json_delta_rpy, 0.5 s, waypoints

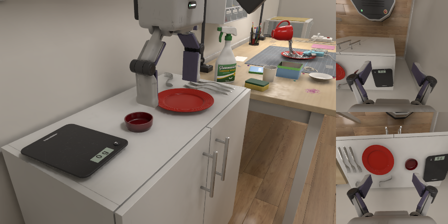R 631 -135 266, 0 0 -100, 0 100 0, 96. L 434 248 254, 0 0 -100, 0 100 0, 96. Camera 259 530 382, 49 -76 -43, -84 -54 0

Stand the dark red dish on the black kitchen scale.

{"right": {"position": {"x": 0.0, "y": 0.4, "z": 0.2}}, "left": {"position": {"x": 32.1, "y": -12.2, "z": -17.2}, "rotation": {"roll": -0.6, "pitch": -1.7, "yaw": -6.7}}}
